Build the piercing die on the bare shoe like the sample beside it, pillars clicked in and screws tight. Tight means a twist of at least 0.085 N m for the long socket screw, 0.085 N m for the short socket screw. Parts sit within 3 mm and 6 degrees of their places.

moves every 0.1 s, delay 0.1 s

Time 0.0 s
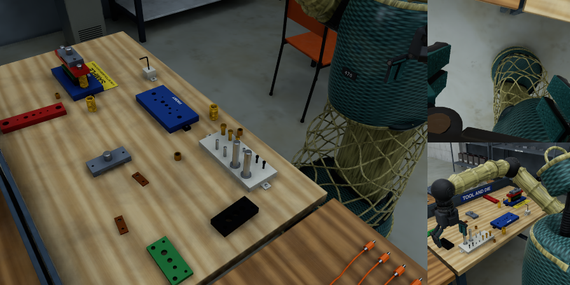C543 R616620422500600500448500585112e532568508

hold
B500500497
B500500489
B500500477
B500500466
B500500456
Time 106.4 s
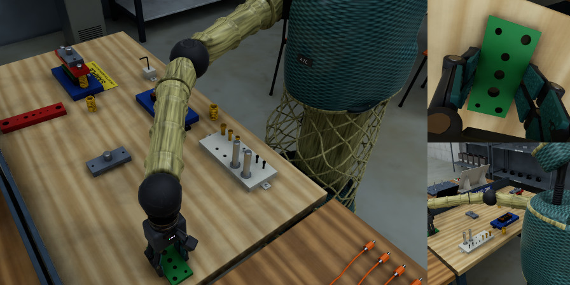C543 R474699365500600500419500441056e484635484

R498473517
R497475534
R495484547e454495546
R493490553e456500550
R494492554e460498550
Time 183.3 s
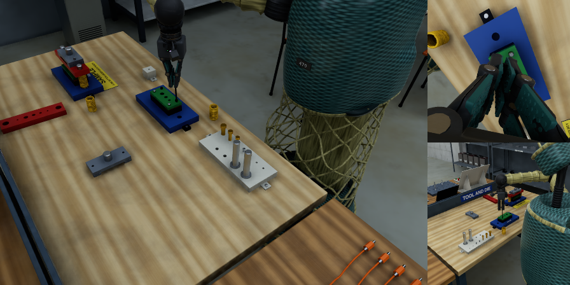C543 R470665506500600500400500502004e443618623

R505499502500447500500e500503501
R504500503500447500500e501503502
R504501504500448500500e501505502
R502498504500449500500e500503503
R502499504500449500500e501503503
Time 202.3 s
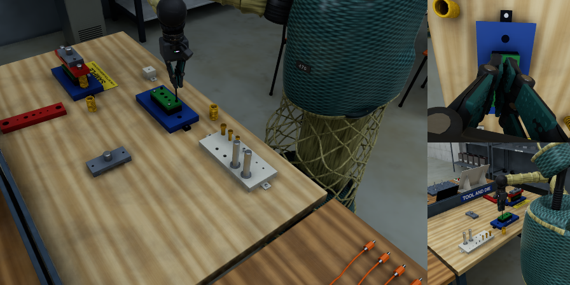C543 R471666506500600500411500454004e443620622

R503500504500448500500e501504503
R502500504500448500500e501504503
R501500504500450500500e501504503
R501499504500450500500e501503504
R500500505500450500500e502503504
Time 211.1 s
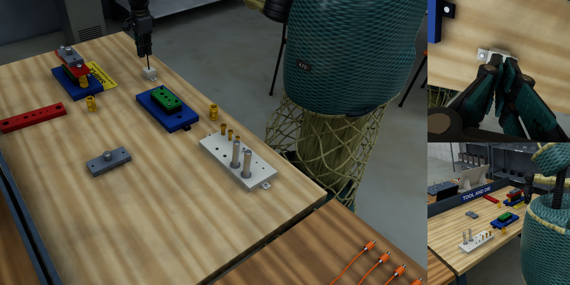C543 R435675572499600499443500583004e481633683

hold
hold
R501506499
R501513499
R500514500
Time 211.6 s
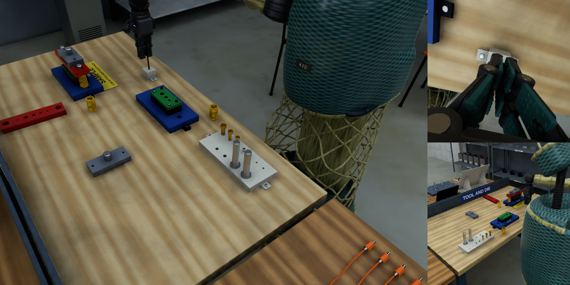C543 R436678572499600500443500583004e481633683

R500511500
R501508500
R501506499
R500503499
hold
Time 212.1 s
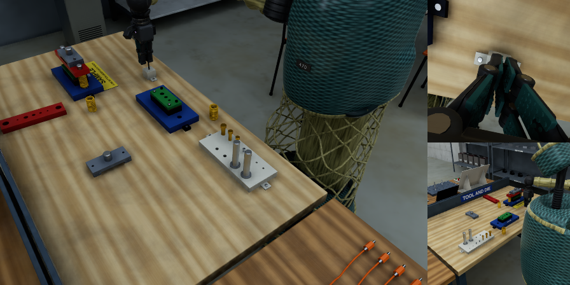C543 R436683572499600499443500583004e482634684

hold
R501499500500500500526
hold
hold
hold
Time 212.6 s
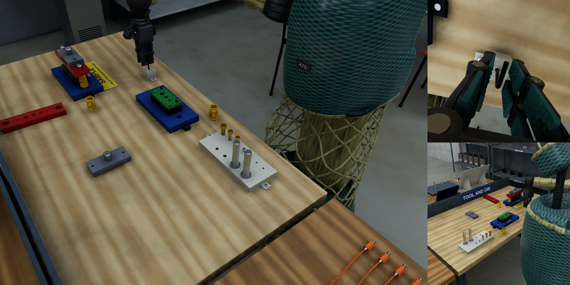C543 R436683572499600499443500583032e482634684

R500498500
R500485500
R502472497
R509469485
R517474472
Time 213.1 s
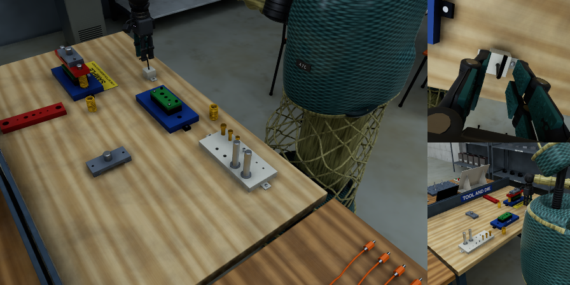C543 R436675571499600499444500583032e481634683

R523483460
R527493454500501500500e470489469
R529497452e469491465
R529499451
R529498451
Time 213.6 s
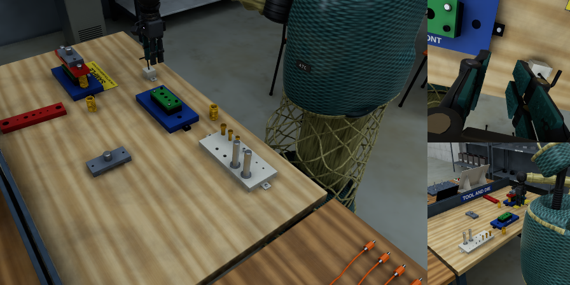C543 R449669549498600500444499583032e467628669

R529498451
R530498452500501499500
R529498452e473489450
R528498452e475492448
R529499451
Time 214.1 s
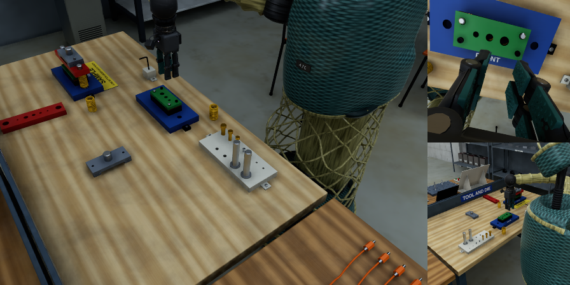C543 R465668523499600500445499584032e451621644

R529498451
R529497451e483489443
R529497452499501500500e486492442
R529499451e489490441
R529498451e493489439
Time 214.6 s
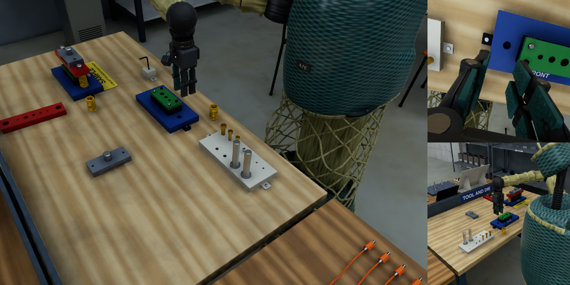C543 R480667496499600500446499584032e440615612

R529498452e496490440
R529498452e499492440
R528498452e502493440
R528498452500501500500e504494442
R529498452e508493441
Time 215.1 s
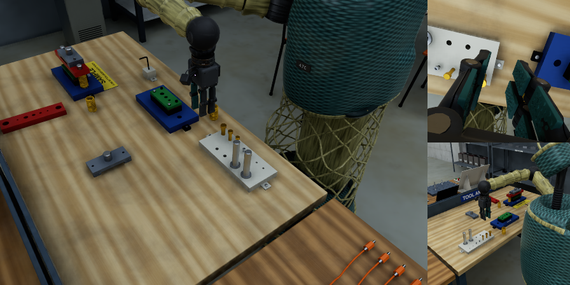C543 R495666470499600500446499584032e438610579

R529498452e510495444
R527498454e512496448
R524499460e512498455
R520499466499501500500e512498462
R515499474e510498472
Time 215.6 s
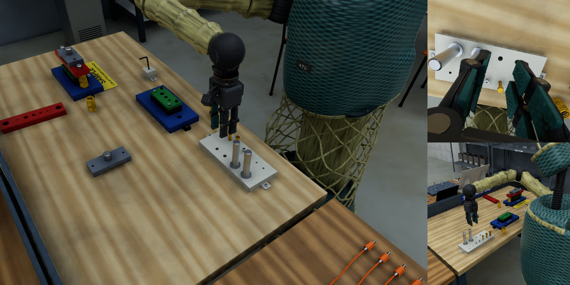C543 R509665446499600501447499585032e444607548

R511499481e507499481
R506499490
hold
hold
hold
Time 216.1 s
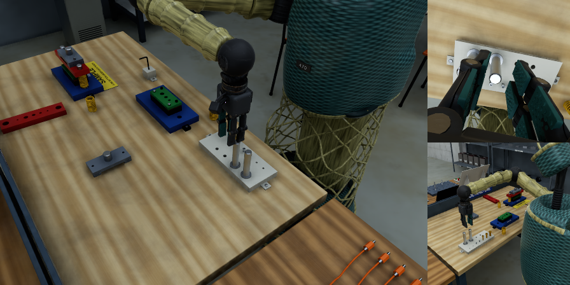C543 R513665439499600500448499585032e448606539

hold
hold
R500500500
R499501500
hold
R500500500
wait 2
R508507505
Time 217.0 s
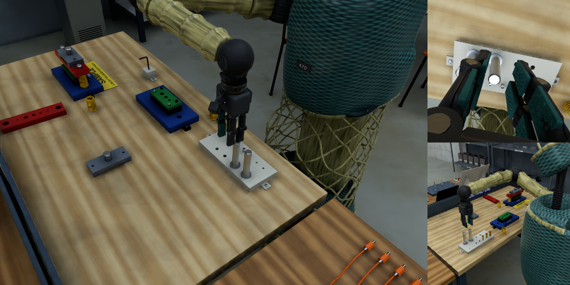C543 R513665439499600500448500585032e447606539

R514516509
R512523507e498512498
R506525503e498516497
R502522501500500499500
R501516501
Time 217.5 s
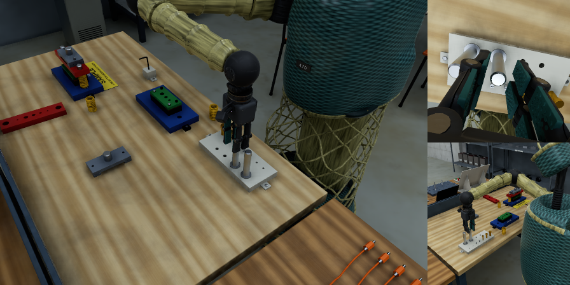C543 R517676441499600500448499585032e447610538

hold
R500502500
hold
hold
R500499500500500500468
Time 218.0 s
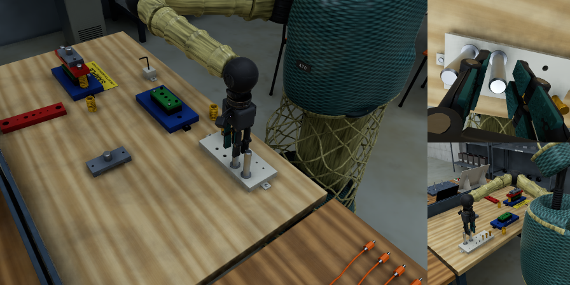C543 R517679442500600500447500585032e446612538

R501499500
hold
hold
R500498500
R500486500e501496500
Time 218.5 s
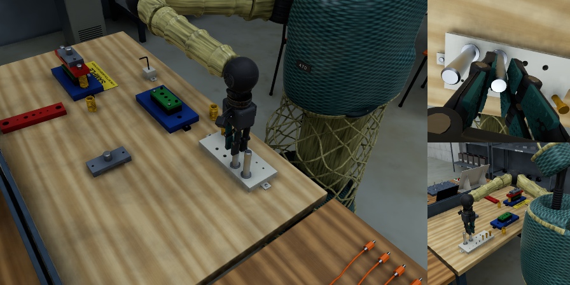C543 R518678442500600500447500585017e447612538

R499472502e501488504
R492465511e497484516
R484468522e492485530
R474478533e487492544
R468490541e486499552
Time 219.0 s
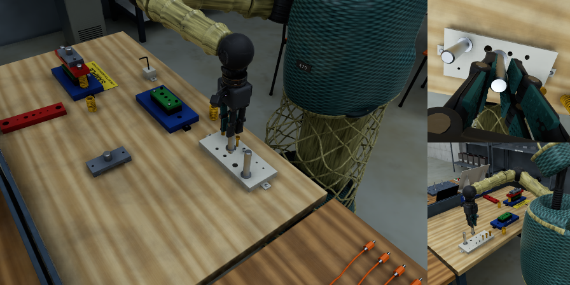C543 R513664448500600499447500585017e445606545

R465495544e487503556
R466495544e489504557
R466495544e492504558
R466495544e495504558
R466495543501501500500e497505559
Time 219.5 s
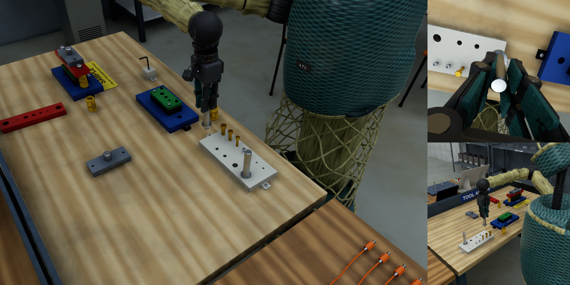C543 R496662470500600499447501585017e439608576

R466495543e500506558
R466495544e503507558
R465495544500501501500e506508558
R466495544e509508556
R466496544e511510555
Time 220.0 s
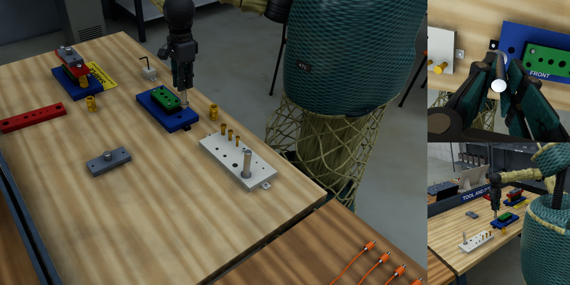C543 R476659496500600499449501586017e440611608

R466496544e514509553
R466496543e515510550
R466496544501501500500e517510549
R466498544e518512545
R467501542
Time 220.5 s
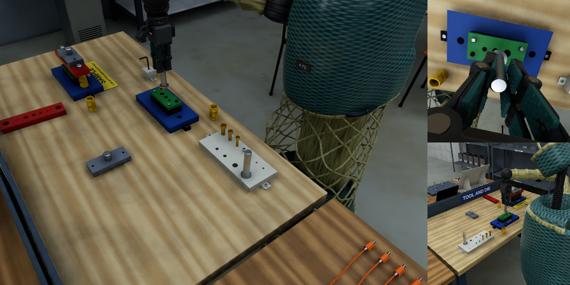C543 R457658520500600499449501586017e448617637

R469506539
R479518526
R491529511
R498528501
R500521500
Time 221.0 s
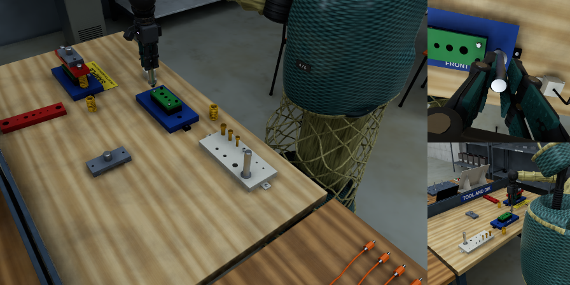C543 R446667534500600500449500586017e456623653

R501510500
R501502500
hold
hold
R501499500
hold
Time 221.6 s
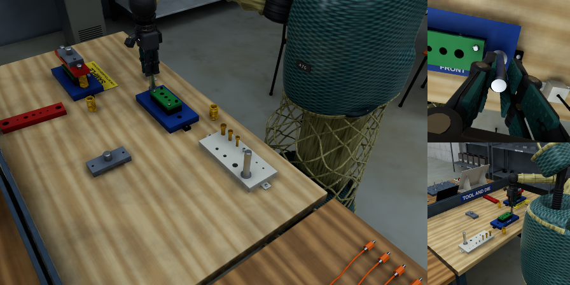C543 R446671534500600500449500586017e456624654

R501501499
R501503499501500501500
R501504499
R501504499
R501504499
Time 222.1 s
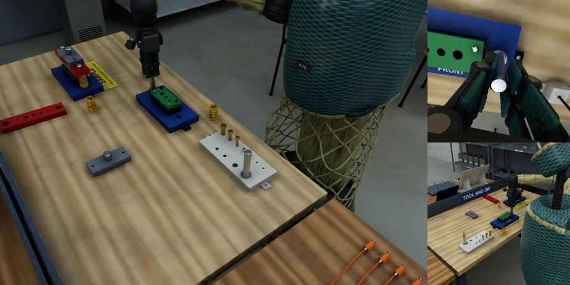C543 R446673534499600501449499586017e456624653

R501503500
hold
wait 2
R500499499
hold
hold
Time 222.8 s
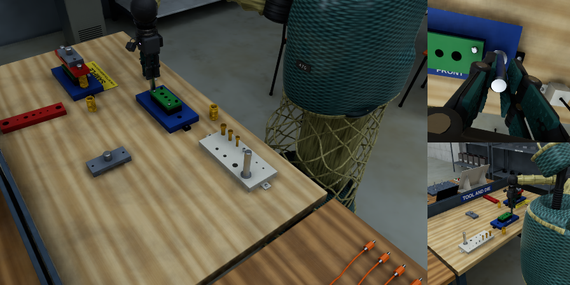C543 R446675534499600501449499586017e456625653

R501499499
hold
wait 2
R500502499
R500506499
R501507500
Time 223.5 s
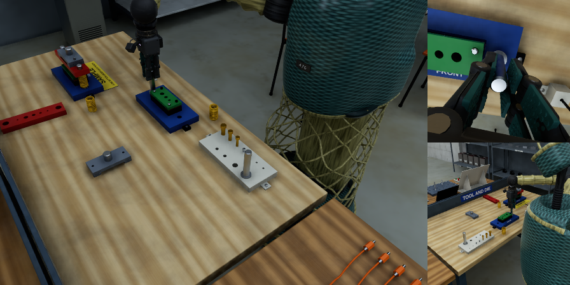C543 R446676534499600501449499586017e456625653

R501507500
R501508500e500506501
R500510500
R500510500
R500510499
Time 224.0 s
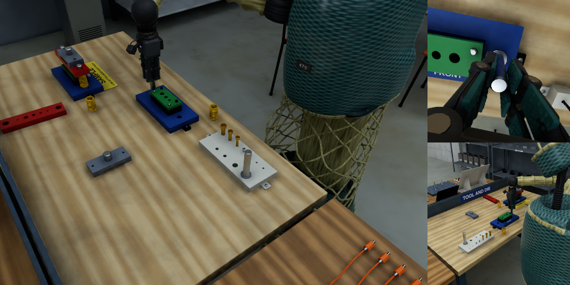C543 R446677534499600501450499586017e456626653

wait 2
R500505499
R500501499
R500498499
R500496499
R500495498
hold
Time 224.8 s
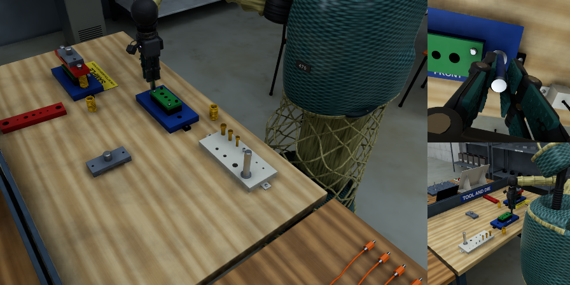C543 R446677534499600501450499586017e456626653

hold
R501498499
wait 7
R501499500500500500515
hold
hold
hold
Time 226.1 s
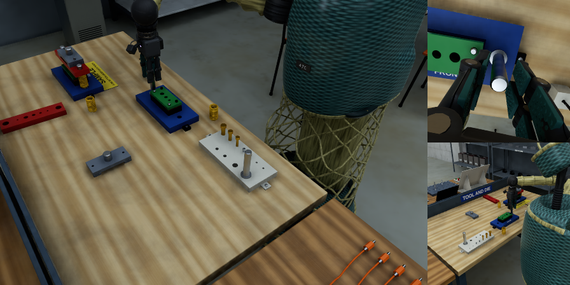C543 R447677534499600501449499586032e456626653

R500497499
R500483499
R502469496
R511468484
R520475472500501500500
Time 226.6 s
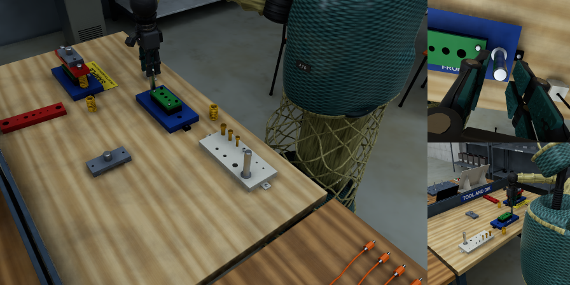C543 R447668533499600500450499586032e456624653

R527488461e482488464
R531496456e480490457
R533500455e480492452
R533500455e482491452
R534501455e484491449
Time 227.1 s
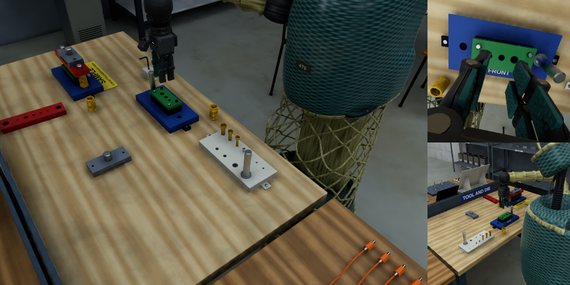C543 R462664511499600501450499587032e446617632

R533501455e487489448
R533501454499501499500e490489445
R533500454e492491445
R532500455e494493446
R532501456e497493445
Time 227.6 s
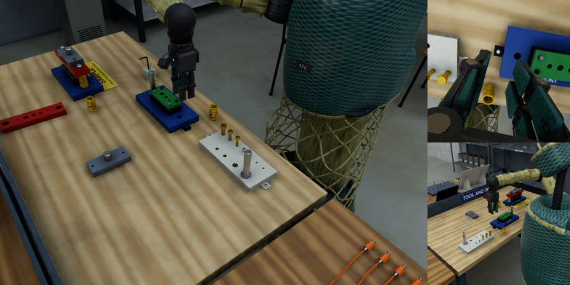C543 R480664486499600501451499587032e439612602

R532501456e500494444
R533500455e503493443
R533500455e506494443
R532500455499501500500e508495445
R532500455e511495445
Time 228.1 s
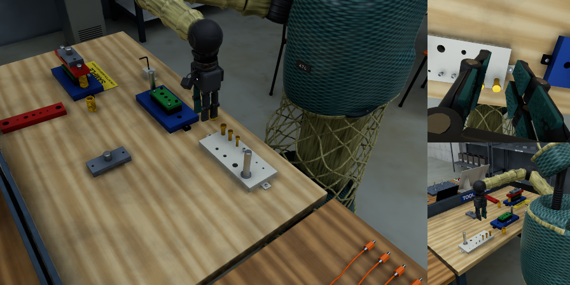C543 R497665462499600501451499587032e440608570

R532500455e513496446
R532501457e515497449
R530500459e517498451
R527500463e516499458
R522500469e515499465
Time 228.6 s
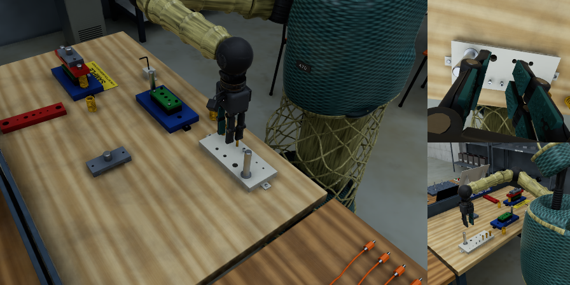C543 R514665439499600501452499588032e447606541

R517501477e511499476
R511501484e508500484
R506500491499501500500
hold
hold
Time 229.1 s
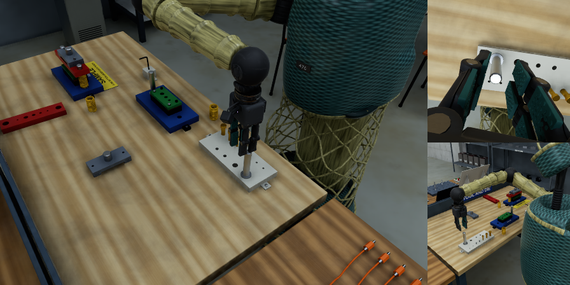C543 R521665429499600500453500588032e453605528

hold
hold
hold
R500500501
hold
hold
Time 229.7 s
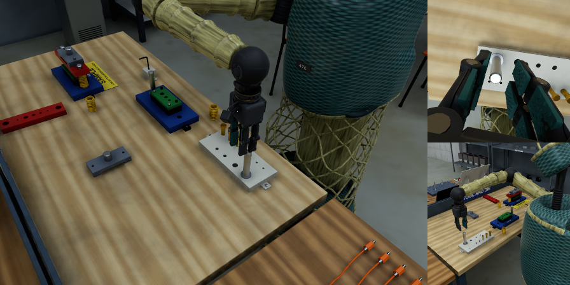C543 R521665429499600500453500588032e453605528

R502501501
R508508505
R513516508
R511522506e499513496
R506525503e498515497
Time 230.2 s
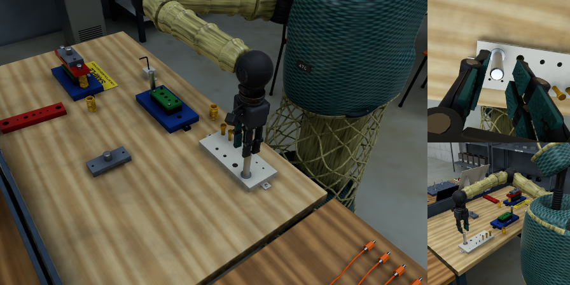C543 R524670431499600500453500588032e453606528

R501522501e499513497
R500516500
R501508500
hold
hold
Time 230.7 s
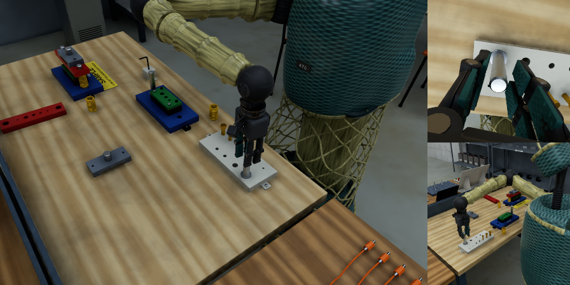C543 R525679432499600500453500588032e452612527

R500499500500500500468
hold
hold
hold
R500498500
R499486501
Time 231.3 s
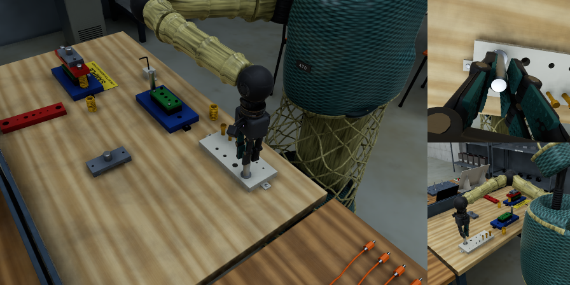C543 R525678432500600500453500588017e452611527

R496473505e498487509
R487472518500499500500e491489523
R476479531e485492537
R469485538e481496548
R467490542e482499551
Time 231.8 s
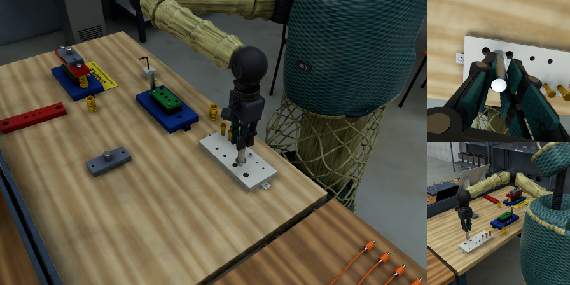C543 R519668439499600500452500588017e448607536

R466492543501499500500e483501554
R465493544e485501557
R465493544501499500500e487502559
R465493543e490503558
R465492543501499500500e493503559
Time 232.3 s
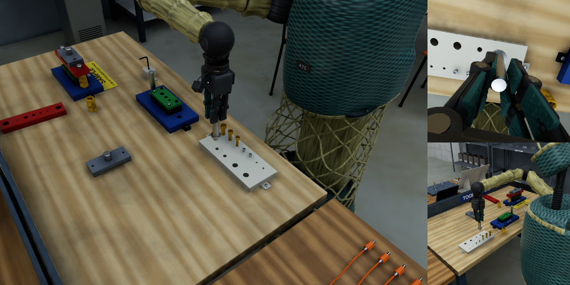C543 R501664462500600499451500587017e440607566

R466493543e496504558
R466493544500499500500e499505560
R466493544e502506558
R466495543501499500500e504509555
R468499539
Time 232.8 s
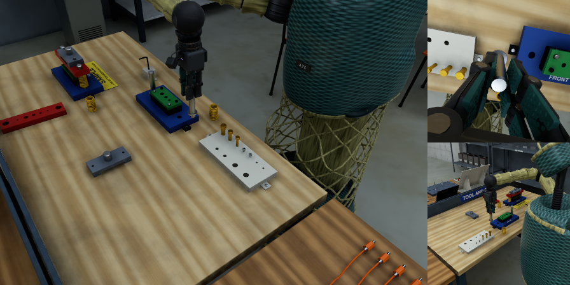C543 R483660486500600499449501586017e439610598

R478512527
R488524515
R496527505e500513506
R499521501e499512501
R501511501
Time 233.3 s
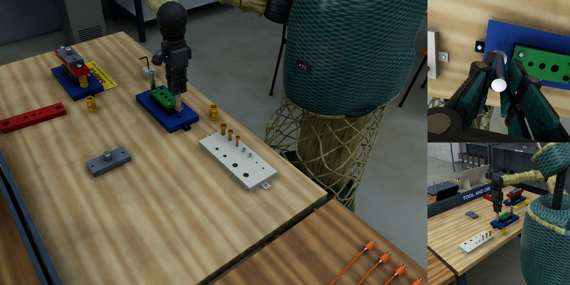C543 R472668499500600500449500586017e441616615

hold
hold
hold
hold
hold
R501501499500500501500
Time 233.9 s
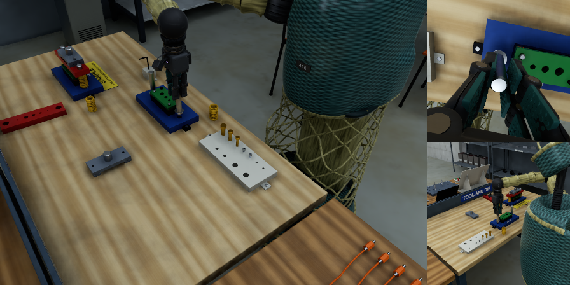C543 R472671499500600500449500586017e441617615

R501503499500499502500
R501504499
R501504500
R501504500
R500504500
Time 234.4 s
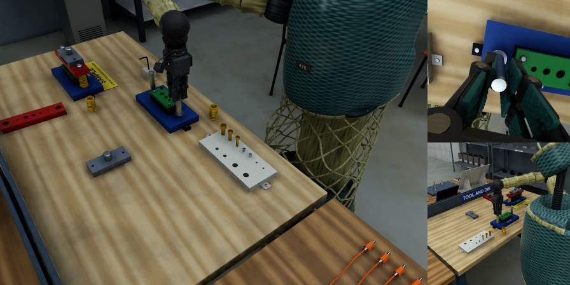C543 R473673499498600500448499585017e441618614

hold
hold
hold
R501503499
R501506499
